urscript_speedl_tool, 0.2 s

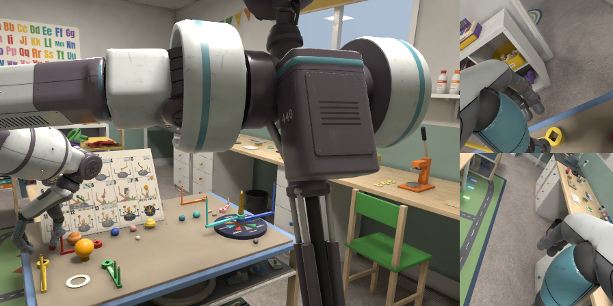R 278 184 1580, 0 100 1, -29 -1 96, 119, tips 21 -14 152, 30 130 154, 6 130 155. L -518 452 860, 0 100 -1, 74 0 67, 38, tips 21 -29 153, 34 -87 155, 9 -88 155. Camera 536, 1 20 98, 100 -3 0

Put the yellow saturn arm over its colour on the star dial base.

speedl(in_tool([0.000, 0.000, 0.000, 0.00, 0.00, 0.00]), a=5) # right
rq_move(0) # right
set_thumb([0.000, 0.000, 0.000]) # right
set_index([0.000, 0.000, 0.000]) # right
set_middle([0.000, 0.000, 0.000]) # right
speedl(in_tool([0.011, 0.001, 0.075, 0.00, 0.00, 0.00]), a=5) # left
rq_move(174) # left
set_thumb([0.000, 0.000, 0.000]) # left
set_index([0.000, 0.000, 0.000]) # left
set_middle([0.000, 0.000, 0.000]) # left
